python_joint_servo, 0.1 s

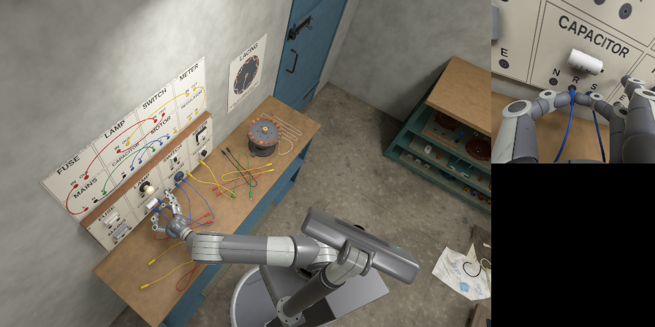R joints -70 75 -19 104 60 -88 110, 575 488 943, 87 48 -7, 48 -81 34, 5, tips 0 -16 158, 30 94 177, 0 12 161, -30 95 177. Torso joints 885. Base. Camera -116 444 2381, 46 -26 -85, -39 -92 7
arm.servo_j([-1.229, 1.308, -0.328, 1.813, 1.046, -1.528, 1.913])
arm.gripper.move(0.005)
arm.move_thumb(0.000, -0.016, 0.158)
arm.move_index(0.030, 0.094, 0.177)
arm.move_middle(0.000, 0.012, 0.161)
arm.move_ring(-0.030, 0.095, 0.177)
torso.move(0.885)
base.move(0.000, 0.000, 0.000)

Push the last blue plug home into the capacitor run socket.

arm.servo_j([-1.225, 1.303, -0.328, 1.802, 1.035, -1.501, 1.890])
arm.gripper.move(0.000)
arm.move_thumb(0.000, -0.001, 0.148)
arm.move_index(0.030, 0.093, 0.177)
arm.move_middle(0.000, -0.013, 0.144)
arm.move_ring(-0.030, 0.094, 0.177)
